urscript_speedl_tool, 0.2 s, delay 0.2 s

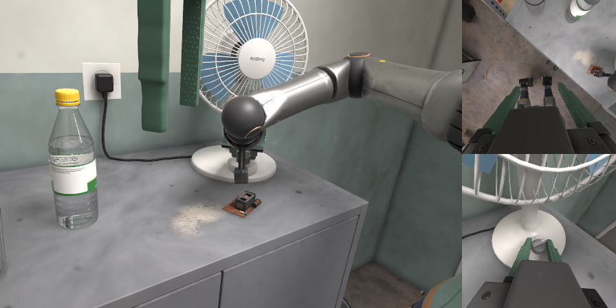R 53 269 703, 10 58 81, 99 0 -12, 30. L -42 67 284, 0 100 0, 17 0 99, 80. Camera 326, 3 36 93, 100 -9 0

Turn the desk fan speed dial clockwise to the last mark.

speedl(in_tool([-0.002, -0.001, -0.003, -0.58, -0.01, 0.41]), a=5) # right
rq_move(191) # right
speedl(in_tool([0.000, 0.000, 0.000, 0.00, 0.00, 0.00]), a=5) # left
rq_move(0) # left
